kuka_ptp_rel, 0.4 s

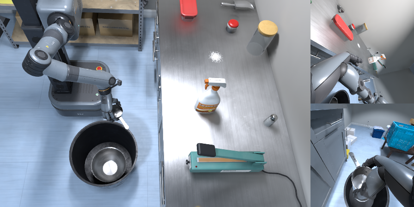R joints 49 123 -84 130 -130 60 -22, 345 -501 759, 43 1 -91, -24 -96 -12, 68, tips 17 7 124, 27 89 125, 6 94 125, -16 87 121. L joints 5 35 2 123 -81 55 -116, 444 65 1044, -17 -98 13, -93 20 30, 96, tips 17 13 122, 29 -106 123, 6 -107 125, -18 -107 121. Torso joints 519. Camera 453 -1134 2116, 7 45 -89, 100 -2 7

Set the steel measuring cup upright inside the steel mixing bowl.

R: PTP_REL {A1 -7.47, A2 -9.45, A3 -6.10, A4 -9.58, A5 -9.54, A6 -4.80, A7 13.86}
R: GRIP(53.5)
